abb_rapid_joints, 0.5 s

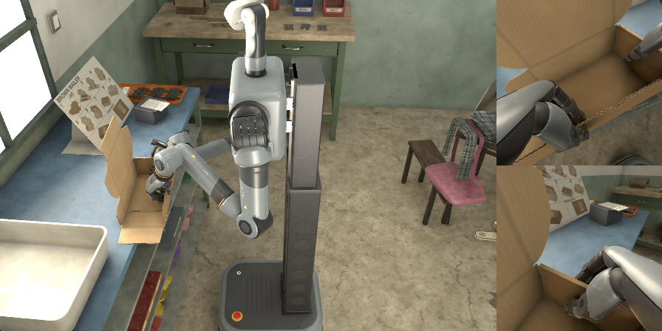R joints -9 12 -41 111 -44 -88 129, 470 -155 881, 55 13 -83, 20 -98 -2, 9, tips 18 24 125, 24 51 123, 6 49 122, -13 48 119. L joints -7 14 -40 127 4 -89 47, 386 31 890, -29 -28 -91, -95 3 30, 0, tips 16 -36 123, 24 -50 124, 6 -52 124, -13 -51 121. Torso joints 727. Base. Camera 38 1290 1981, 3 -79 -61, -100 -2 -2
T_ROB_R: MoveAbsJ [-9.1,12.2,-41.1,110.7,-43.6,-87.6,129.0], vmax, fine, tool0;
T_ROB_R: g_MoveTo 9.4;
T_ROB_R: Set_thumb [17.5,24.3,124.8];
T_ROB_R: Set_index [23.9,51.1,122.8];
T_ROB_R: Set_middle [5.6,49.4,121.7];
T_ROB_R: Set_ring [-12.7,48.0,119.2];
T_ROB_L: MoveAbsJ [-6.6,13.7,-39.7,127.1,4.2,-88.6,47.4], vmax, fine, tool0;
T_ROB_L: g_MoveTo 0.0;
T_ROB_L: Set_thumb [16.5,-36.3,123.2];
T_ROB_L: Set_index [23.8,-50.2,124.3];
T_ROB_L: Set_middle [5.6,-51.9,124.4];
T_ROB_L: Set_ring [-13.0,-51.3,120.7];
Set_torso [726.8];
Set_base [0.0,0.0,0.0];

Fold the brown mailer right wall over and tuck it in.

T_ROB_R: MoveAbsJ [-10.5,11.6,-39.3,113.7,-39.5,-85.6,128.4], vmax, fine, tool0;
T_ROB_R: g_MoveTo 0.0;
T_ROB_R: Set_thumb [19.4,44.3,116.3];
T_ROB_R: Set_index [22.1,29.0,114.3];
T_ROB_R: Set_middle [5.6,37.2,118.5];
T_ROB_R: Set_ring [-13.1,47.9,119.3];
T_ROB_L: MoveAbsJ [-6.2,13.3,-39.7,126.7,4.7,-88.8,47.5], vmax, fine, tool0;
T_ROB_L: Set_thumb [22.7,-67.5,109.3];
T_ROB_L: Set_index [22.8,-33.5,116.0];
T_ROB_L: Set_middle [5.6,-48.1,122.9];
T_ROB_L: Set_ring [-13.0,-47.8,119.1];
